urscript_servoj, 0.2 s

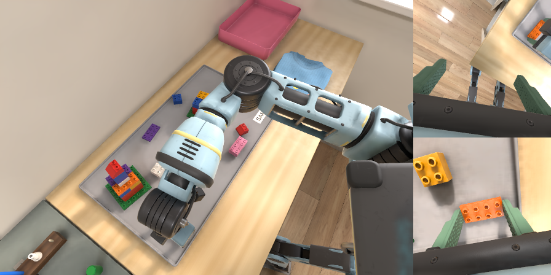R joints 126 18 -103 97 -88 77 9, 497 -43 800, 1 0 -100, -93 36 0, 63. L joints 144 36 -83 114 -66 100 -99, 415 133 1024, 0 0 -100, 0 -100 0, 110. Torso joints 329. Base. Camera 415 27 1431, 9 -50 -86, -97 -24 4
servoj([2.1941, 0.3229, -1.8041, 1.6859, -1.5436, 1.3506, 0.1508]) # right
rq_move(110) # right
servoj([2.5056, 0.6367, -1.4564, 1.9982, -1.1544, 1.7425, -1.7260]) # left
rq_move(0) # left
set_torso([0.329])
set_base([0.000, 0.000, 0.0000])

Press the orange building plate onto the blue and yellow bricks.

servoj([2.2118, 0.3449, -1.7924, 1.7054, -1.5294, 1.3660, 0.1019]) # right
rq_move(133) # right
servoj([2.5062, 0.6358, -1.4561, 1.9985, -1.1539, 1.7426, -1.7248]) # left
